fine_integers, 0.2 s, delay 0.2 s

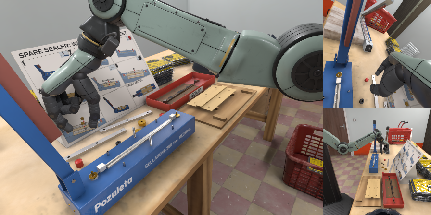R 66 708 123, 0 0 -100, -42 91 0, 19, tips 19 29 149, 20 82 150, 8 53 90, -14 48 79. Base. Camera -239 406 352, 83 28 -48, 27 -96 -9
6644,70791,12289,-6808,30628,-64,1912,1934,2932,14877,2031,8245,15039,774,5262,8952,-1369,4819,7928,0,0,0

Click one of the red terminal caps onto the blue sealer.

6326,73379,10681,-9545,29884,58,1406,1934,3200,14876,2019,7992,15043,774,5162,8952,-1373,4885,7943,14,-5,0
